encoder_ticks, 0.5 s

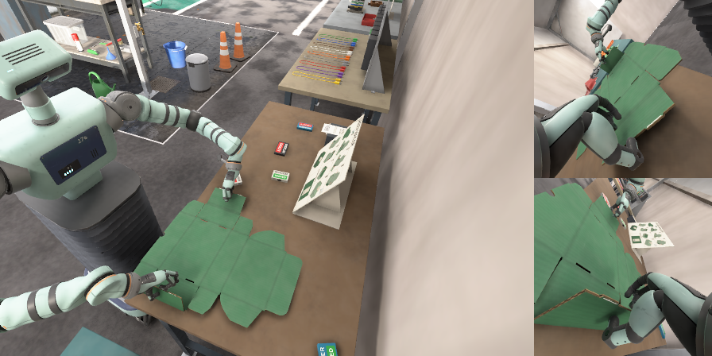R joints 52 56 -49 102 82 -49 -9, 553 -144 855, 30 3 -95, 39 91 15, 25, tips 17 13 90, 13 65 92, 5 37 61. L joints 27 55 -16 95 114 -77 -39, 494 276 825, 14 -12 -98, -27 95 -15, 24, tips 16 -14 90, 13 -65 91, 5 -36 62. Torso joints 219. Base. Camera 942 -302 1695, -31 62 -72, 88 48 4
2640,2687,1492,3203,2980,1493,1945,25,17,13,90,13,65,92,5,37,61,2352,2675,1870,3128,3347,1173,1603,24,16,-14,90,13,-65,91,5,-36,62,219,0,0,2048

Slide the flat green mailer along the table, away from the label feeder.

2629,2716,1503,3195,3027,1506,1891,26,16,12,90,13,66,92,5,37,62,2349,2678,1873,3126,3352,1172,1599,25,14,-13,90,13,-65,91,5,-36,62,219,0,0,2048
